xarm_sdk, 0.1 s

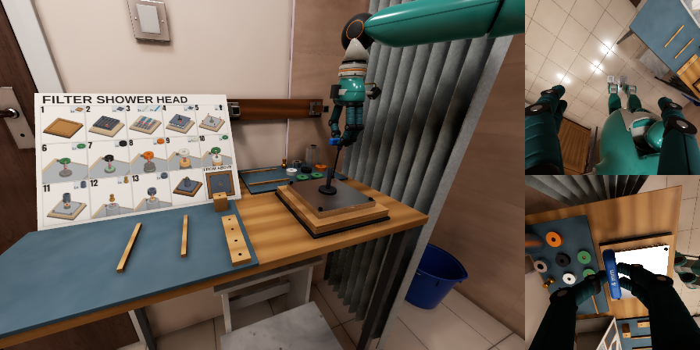R 313 -595 152, 1 1 -100, -78 62 -1, 10, tips 0 -14 145, 12 13 146, -12 15 146. L 342 184 389, 0 -7 -100, 4 -100 7, 126, tips 0 75 145, 12 -74 147, -12 -74 147. Base. Head -52 22. Camera 165 -73 252, 58 -73 -37, -78 -62 0
right.set_servo_cartesian([312.8, -594.7, 151.7, -179.7, 0.9, -128.6])
right.set_gripper_position(70)
right.move_thumb(0.0, -13.5, 145.0)
right.move_index(11.5, 12.6, 146.1)
right.move_middle(-11.5, 15.2, 146.0)
left.set_servo_cartesian([341.5, 184.2, 388.9, 175.8, 0.3, 2.5])
left.set_gripper_position(850)
left.move_thumb(0.0, 75.1, 145.4)
left.move_index(11.5, -74.0, 146.6)
left.move_middle(-11.5, -74.0, 146.6)
base.move(0.0, 0.0, 0.0)
head.move(-51.6, 21.9)

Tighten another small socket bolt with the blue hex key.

right.set_servo_cartesian([311.5, -593.0, 150.7, -180.7, 0.9, -156.6])
right.set_gripper_position(0)
right.move_thumb(0.0, 5.7, 136.1)
right.move_index(11.5, -0.4, 141.1)
right.move_middle(-11.5, -2.9, 138.7)
left.set_servo_cartesian([341.6, 183.9, 389.1, 175.8, 0.3, 2.5])
base.move(0.1, 0.0, 0.0)
